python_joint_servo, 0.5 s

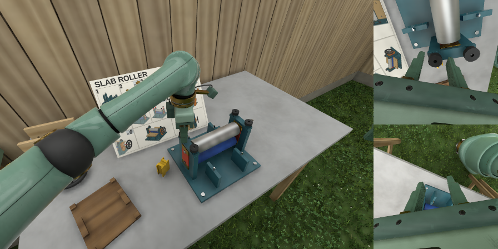R joints 95 88 -65 124 -130 139 102, 338 -409 300, 0 1 -100, -89 45 0, 44. L joints 78 -5 -61 64 109 -137 -159, 531 -34 174, 0 1 -100, -100 -1 0, 44. Torso joints 322. Base. Head -6 43. Camera 154 -8 563, 73 -7 -68, -10 -100 0
right.servo_j([1.653, 1.535, -1.132, 2.156, -2.269, 2.418, 1.775])
right.gripper.move(0.044)
left.servo_j([1.367, -0.080, -1.058, 1.119, 1.908, -2.390, -2.779])
left.gripper.move(0.044)
torso.move(0.322)
base.move(0.000, 0.000, 0.000)
head.move(-0.097, 0.752)

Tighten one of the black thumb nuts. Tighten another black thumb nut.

right.servo_j([1.672, 1.275, -1.226, 2.001, -2.318, 2.352, 0.964])
left.servo_j([1.513, -0.047, -1.181, 1.140, 2.089, -2.346, -2.186])
